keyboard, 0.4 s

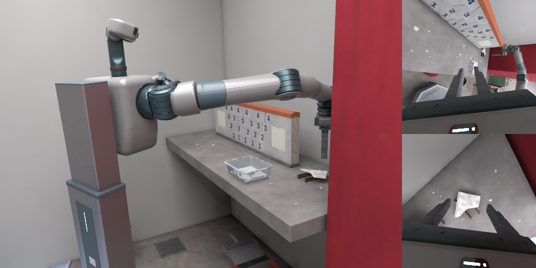R 526 460 1331, 0 100 0, -38 0 -93, 106. L -96 280 1870, 66 56 -50, 45 -83 -33, 30. Base. Camera 592, -2 25 97, 100 6 0

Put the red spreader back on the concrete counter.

-
